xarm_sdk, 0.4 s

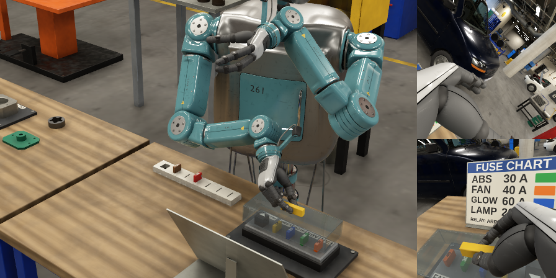R 484 158 126, 23 71 -67, 95 -31 0, 1, tips 15 35 124, 17 57 125, 7 45 63. L 481 -43 502, 51 -85 -10, -84 -52 15, 96, tips 15 12 123, 21 -106 124, 4 -106 125. Base. Camera 1811 452 1035, -82 -32 -47, -36 93 0
right.set_servo_cartesian([484.2, 158.3, 126.1, 179.8, -48.0, 72.2])
right.set_gripper_position(11)
right.move_thumb(15.5, 34.7, 123.5)
right.move_index(16.9, 57.0, 124.9)
right.move_middle(6.7, 45.0, 62.7)
left.set_servo_cartesian([481.4, -42.8, 501.9, 124.4, -79.8, -3.1])
left.set_gripper_position(850)
left.move_thumb(15.1, 11.9, 123.1)
left.move_index(21.2, -105.6, 124.3)
left.move_middle(4.1, -106.2, 125.3)
base.move(0.0, 0.0, 0.0)

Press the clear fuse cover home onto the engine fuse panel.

right.set_servo_cartesian([483.6, 157.3, 121.0, 180.4, -47.7, 70.3])
right.set_gripper_position(0)
right.move_thumb(22.0, 66.2, 108.0)
right.move_index(22.4, 26.5, 108.4)
right.move_middle(6.6, 45.2, 63.3)
left.set_servo_cartesian([481.4, -42.9, 501.9, 124.5, -79.8, -3.2])
base.move(0.2, 0.2, 0.0)
